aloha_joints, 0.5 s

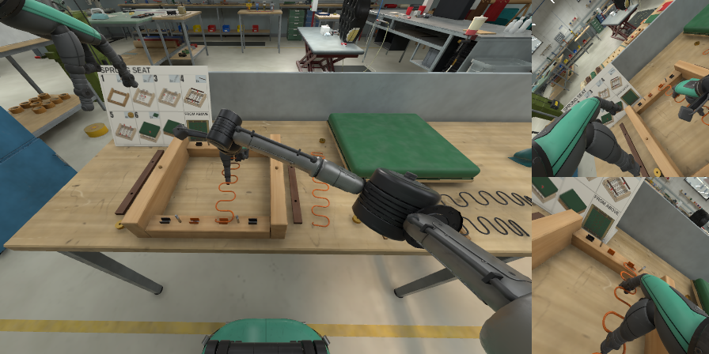R joints 74 3 -71 79 31 -86 71, 562 110 71, -5 8 -100, 100 -4 -5, 96, tips 15 -11 123, 24 101 126, 6 98 126, -10 42 58, -22 40 53. L joints 80 61 -32 107 72 -100 25, 512 304 328, -1 1 -100, -99 13 1, 96, tips 15 9 124, 24 -103 125, 6 -103 125, -10 -40 66, -21 -39 59. Torso joints 216. Base. Head 0 38. Camera 154 0 465, 68 0 -73, 0 -100 0
[1.391, 1.067, -0.558, 1.861, 1.259, -1.744, 0.433, 1.00, 0.015, 0.009, 0.124, 0.024, -0.103, 0.125, 0.006, -0.103, 0.125, -0.010, -0.040, 0.066, -0.021, -0.039, 0.059, 1.299, 0.059, -1.236, 1.387, 0.547, -1.495, 1.241, 1.00, 0.015, -0.011, 0.123, 0.024, 0.101, 0.126, 0.006, 0.098, 0.126, -0.010, 0.042, 0.058, -0.022, 0.040, 0.053, 0.216, 0.000, 0.000, 0.000, 0.000, 0.662]

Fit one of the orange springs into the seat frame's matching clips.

[1.384, 1.042, -0.575, 1.885, 1.237, -1.740, 0.471, 1.00, 0.015, 0.009, 0.124, 0.024, -0.103, 0.126, 0.006, -0.104, 0.125, -0.011, -0.040, 0.066, -0.021, -0.039, 0.059, 1.312, 0.060, -1.222, 1.396, 0.557, -1.515, 1.233, 1.00, 0.015, -0.009, 0.124, 0.024, 0.103, 0.125, 0.006, 0.105, 0.125, -0.010, 0.041, 0.064, -0.022, 0.039, 0.059, 0.216, 0.000, 0.000, 0.000, 0.000, 0.662]
